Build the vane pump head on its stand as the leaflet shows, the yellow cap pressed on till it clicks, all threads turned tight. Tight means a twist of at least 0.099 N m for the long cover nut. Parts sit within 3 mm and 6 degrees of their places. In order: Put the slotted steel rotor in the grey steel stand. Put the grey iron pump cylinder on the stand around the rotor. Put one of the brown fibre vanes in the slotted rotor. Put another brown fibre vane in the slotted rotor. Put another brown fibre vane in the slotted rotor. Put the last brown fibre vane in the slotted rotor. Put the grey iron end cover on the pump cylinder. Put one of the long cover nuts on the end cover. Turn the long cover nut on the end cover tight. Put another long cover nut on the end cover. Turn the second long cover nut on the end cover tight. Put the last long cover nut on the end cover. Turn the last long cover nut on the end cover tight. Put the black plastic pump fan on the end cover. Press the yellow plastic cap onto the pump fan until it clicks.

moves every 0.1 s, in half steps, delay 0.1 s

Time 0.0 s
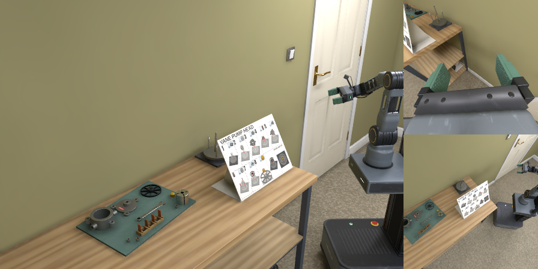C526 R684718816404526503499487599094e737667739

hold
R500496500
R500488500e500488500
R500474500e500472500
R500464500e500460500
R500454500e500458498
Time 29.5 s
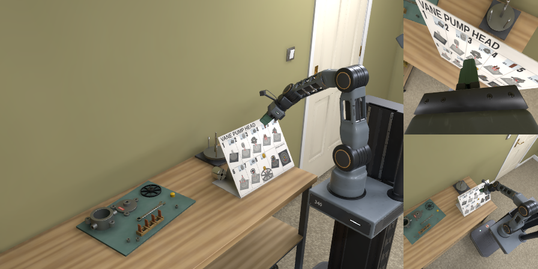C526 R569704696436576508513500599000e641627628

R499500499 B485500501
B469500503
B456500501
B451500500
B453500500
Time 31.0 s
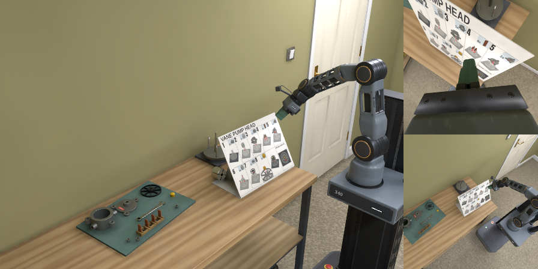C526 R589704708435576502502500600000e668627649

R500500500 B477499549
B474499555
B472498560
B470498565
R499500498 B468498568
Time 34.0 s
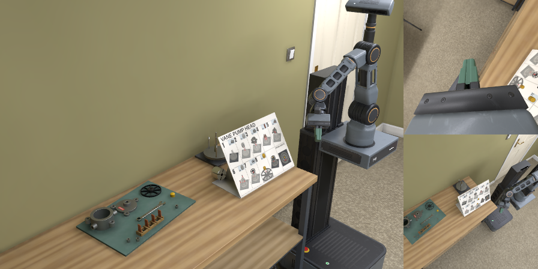C526 R623704646494576435400500509000e688627722

B494499513
B497499508
B496499504
B488499502
B476499500
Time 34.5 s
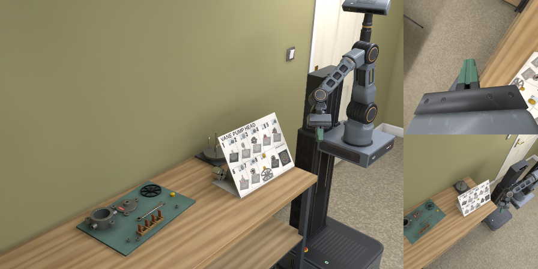C526 R624704646496576435400500506000e686627723

B463499495
B453500491
B446500490
B440501490
B436501490
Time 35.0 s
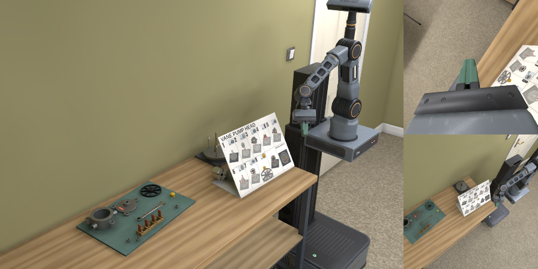C526 R606704665497576435400500505000e668627743

B435501492
B437502493
B442502493
B449502496
B457502499
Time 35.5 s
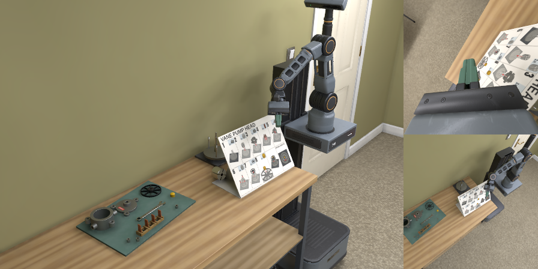C526 R582704689496576435400500506000e645627766

R501500499 B468502499
B480502500
hold
hold
hold
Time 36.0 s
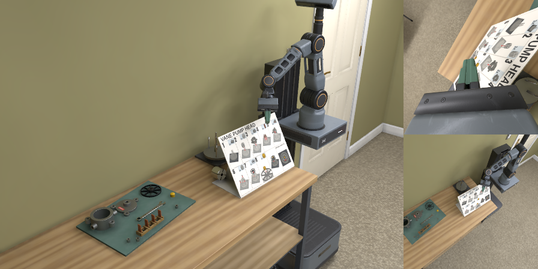C526 R575704696496576435400500507000e638627773

hold
hold
hold
R500482503500498500500 B500500500
R497466508501492501500
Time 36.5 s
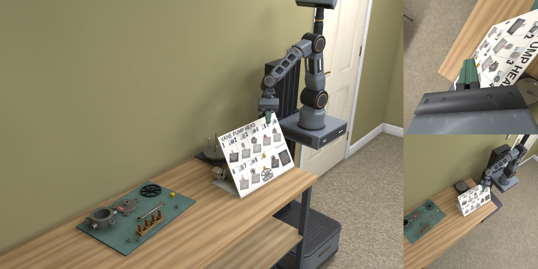C526 R575703696496576435400500506000e638627773

R493468525507474505500
R485480540512456508540
R480496555516440509540
R476508567518430511540
R473514572519426512540
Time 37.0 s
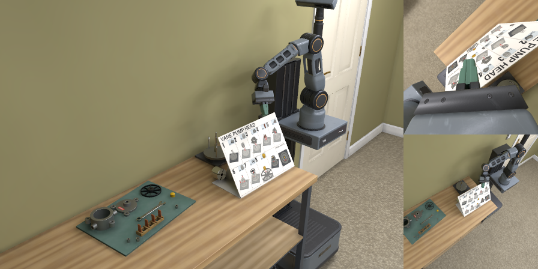C526 R572698706513582445405495469000e636627773

R473516572519424512540
R473514569518424514540
R471514563516424515540
R470514556513424518540
R470514548512424519540
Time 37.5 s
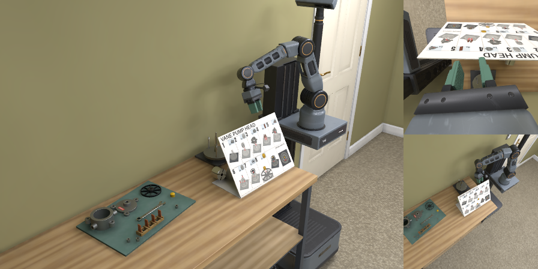C526 R564701724531592474448493415038e624631770

R468512539507424520500
R467512532504424520500
R466512525503424521500
R468512518499424523500
R467512508496426522500
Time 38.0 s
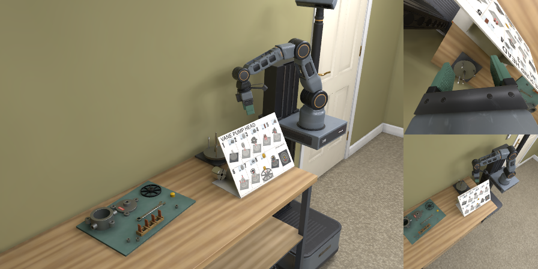C526 R555704734522597498518494402073e619633768

R467512502493426522500
R468510494490426522500
R468508488489426521500
R469510480488426519500
R468510473485426519500
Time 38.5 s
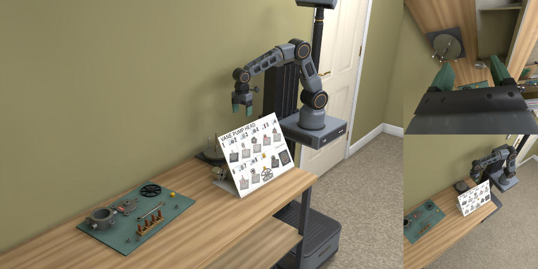C526 R547707733504600497578495437073e619633767

R468510464483426520500
R471508459480426520500
R473508452479426516500
R473510446478428514500
R472518445478432514500
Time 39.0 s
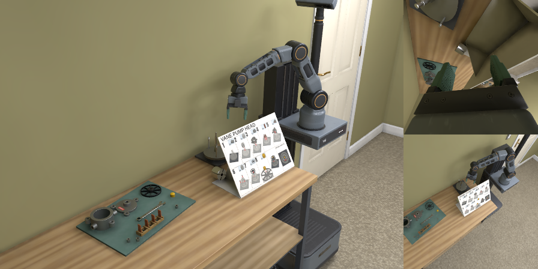C526 R538710720496597476599506508073e614636765

R473526446479438513500
R470538449482444510500
R470548451485452510500
R467562454487460509500
R467572457488466508500
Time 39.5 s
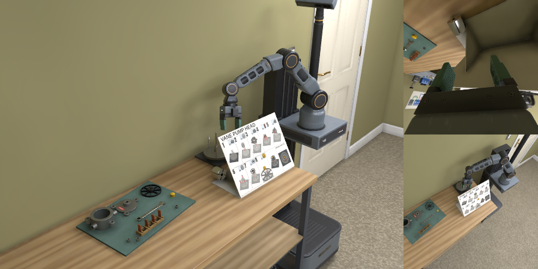C526 R531720707502592462585519549073e604644760

R464586462490472504500
R462596464494480502500
R462604469496488501500
R465604472
R473584481499500501500
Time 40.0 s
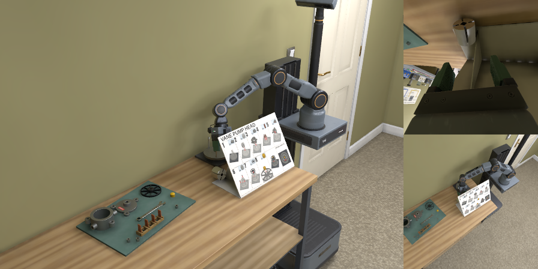C526 R520747697508590456572525564073e586668752

R481558488
R492528494
hold
hold
hold
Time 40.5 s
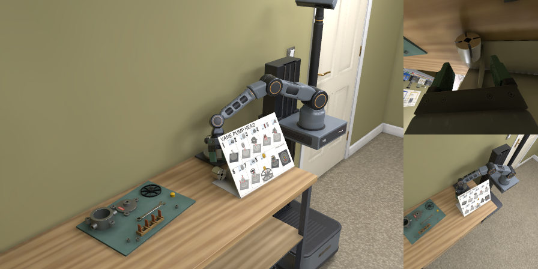C526 R517755696507590456572526564073e584674750

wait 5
R499500501
hold
R499500501
hold
hold
R493516498496502498497
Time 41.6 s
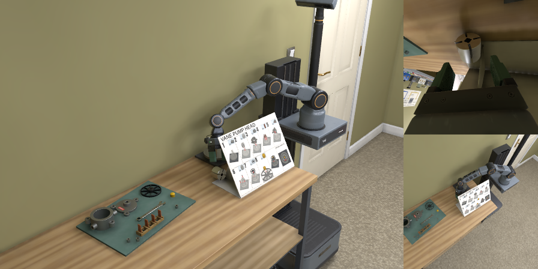C526 R517755696507590456572526564073e584674750

R489534497493506495500
R488546495492506494500
R489544491490506495500
R494538490
R498532489497502500500
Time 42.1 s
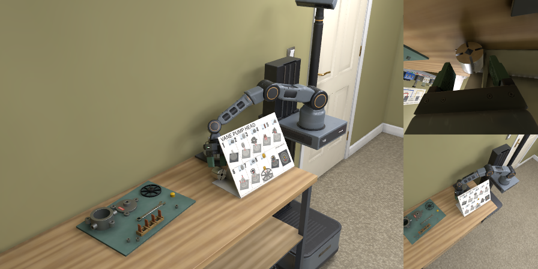C526 R515763695508587451576527559070e580683750

R499528487
R501526489
R500514492
R500504497
hold
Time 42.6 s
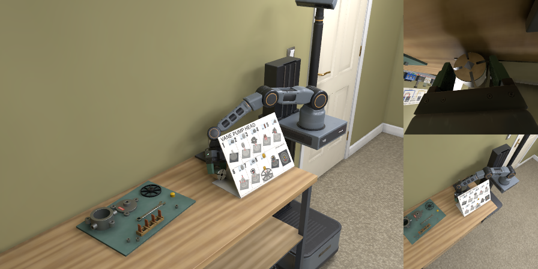C526 R514770692508586450577527558070e579689749

R501500501500500500460
R500500500500500500460
R500498500500500500460
R500500500500500500460
R500500500500500500460
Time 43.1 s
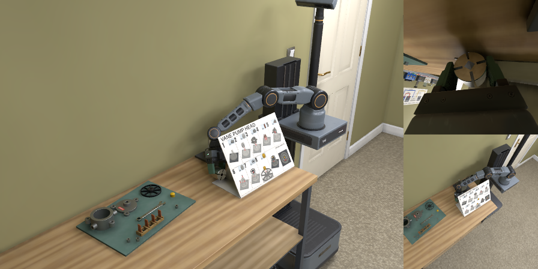C526 R514770692508586450577527558058e579689749

R500500500500500500490
R500500500500500500490
R500500500500500500490
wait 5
R500478500
R500454500500502500500
R499422499
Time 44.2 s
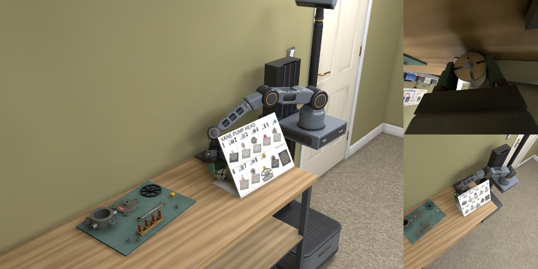C526 R514769692508586450577527558058e580689749

R500402503
R499394501
R500396503
R502400506
R504408510499500499500
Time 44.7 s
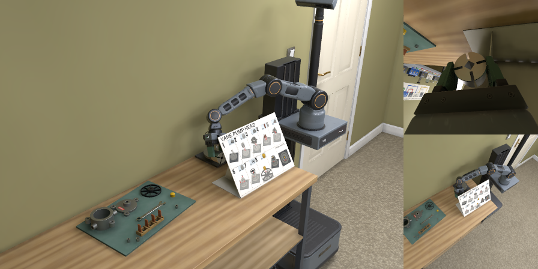C526 R514744692507586450577527558058e583675750

R507420520500500497500
R510434529502500496500
R513448542503500495500
R517460552505500493500
R520474562508500491500
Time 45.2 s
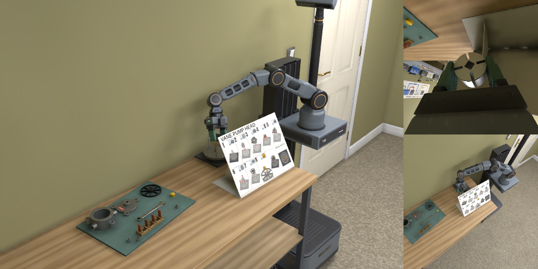C526 R517727700510587452578523558058e587664754

R523486574508500488500
R525500582509500489500
R529508590510500491500
R529512590514498495500
R525514588518496502500
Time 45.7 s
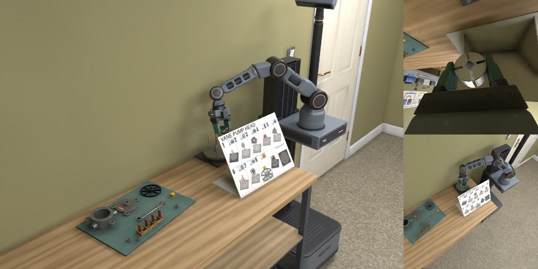C526 R523726720518590461579511560058e591655763

R522512585523496511500
R521512581527494519500
R517510576532492527500
R514510573536490535500
R513506569541490544500
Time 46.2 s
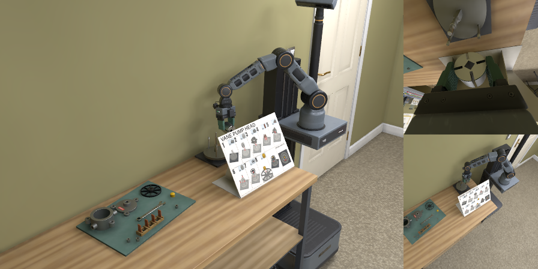C526 R528731742502599485575508566058e600645768

R510504563543488548500
R507500547534488542500
R505498536526490533500
R502498530525492528500
R504498529525492528500
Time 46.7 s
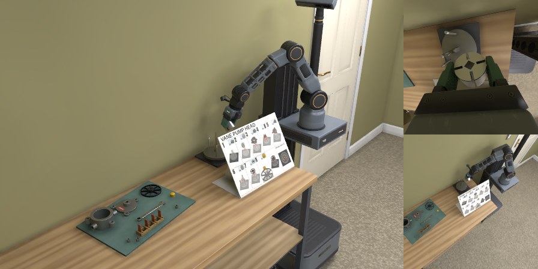C526 R530733756466593516564510576058e612636769

R504500526522490528500
R506502524521492527500
R507502526520492525500
R506502524521492524500
R506506522520494522500
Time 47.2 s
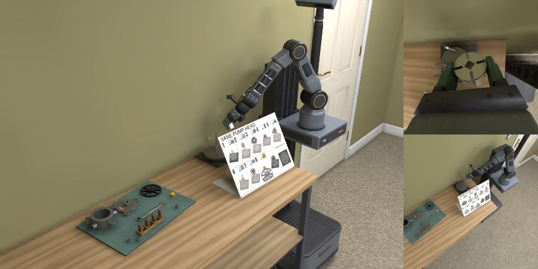C526 R531734764443577530556509582058e615635769

R506512519517494522500
R506514519517494522500
R504514520519494521500
R506524524521494524500
R505538527524492527500
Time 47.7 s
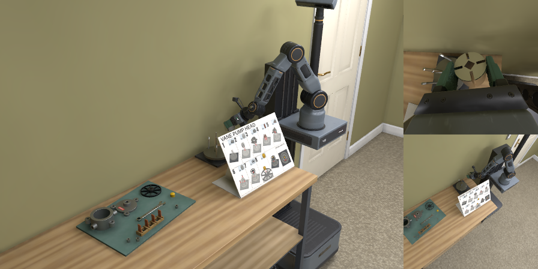C526 R532737770427557538550505587058e612637767

R507552523520492525500
R506560516516494521500
R505570512512496513500
R502574509508498509500
R502564506
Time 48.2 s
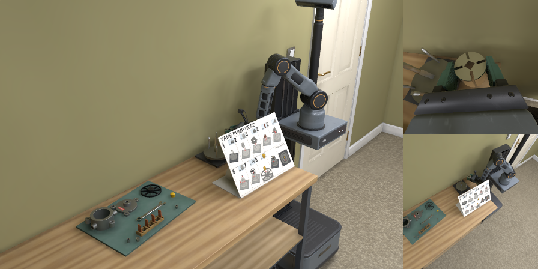C526 R533754775416536541544501590058e595651762

R504548502
R503524500501500501500
hold
hold
hold
R503496500
